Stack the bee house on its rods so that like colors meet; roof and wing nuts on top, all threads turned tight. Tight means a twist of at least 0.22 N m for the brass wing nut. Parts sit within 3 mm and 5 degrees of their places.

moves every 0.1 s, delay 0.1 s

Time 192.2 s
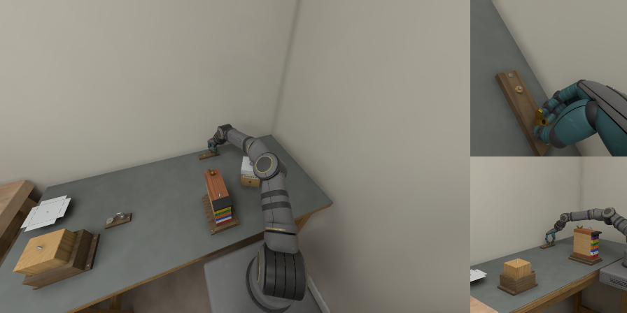C543 R466649422500600500435500576010t513528604i520551605m506551605e525591337

Rt501509497m499496498
hold
hold
R501492500
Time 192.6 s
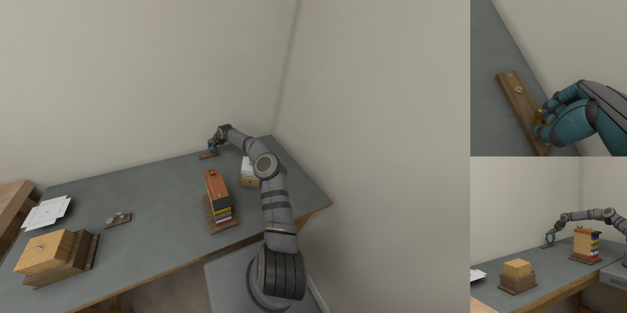C543 R466649422500600500435500576009t513528604i520551605m505550605e525591337

R501484499
R502474497501497500500
R504467493501494500500
R507457487500489500500t500507498
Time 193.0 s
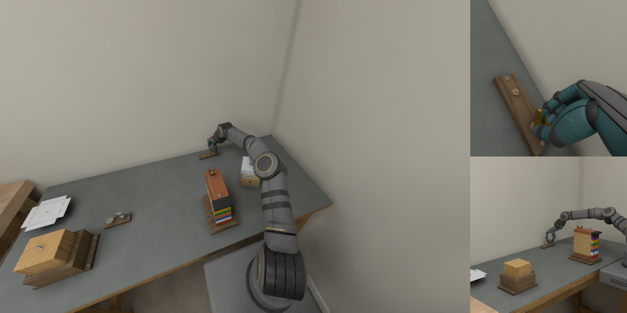C543 R466644421500600500434500575009t513529604i520551606m505550605e525589336

R511446482500484500500t500505498i500496498m501498499
R513437477500480500500
R515431474500477500500t500507498e516482491
R515428473500476500500t501509498i499496499m500497499e511485491
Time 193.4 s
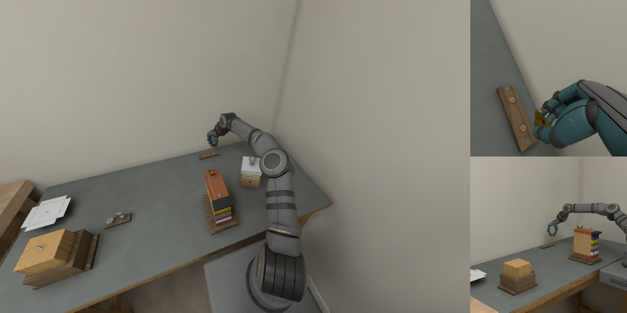C543 R469628416500600501423499564010t513528604i520550605m506550605e531582333

R515427473499476500500t501510497m499496498
R515429473499476500500
R514432474499477500500i499494498
R513444475500480500500
